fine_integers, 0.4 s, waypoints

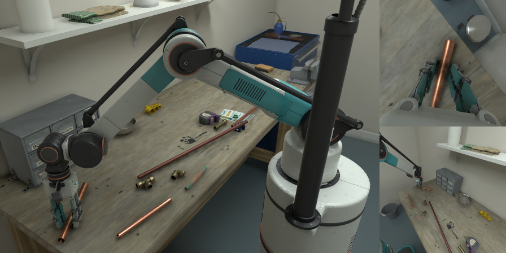R 623 463 26, -4 6 -100, 83 56 0, 39. Camera -138 884 786, 50 -72 -49, -83 -56 -1
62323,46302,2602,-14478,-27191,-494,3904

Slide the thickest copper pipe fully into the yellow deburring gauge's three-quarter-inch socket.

62309,46246,2866,-14477,-27187,-472,25
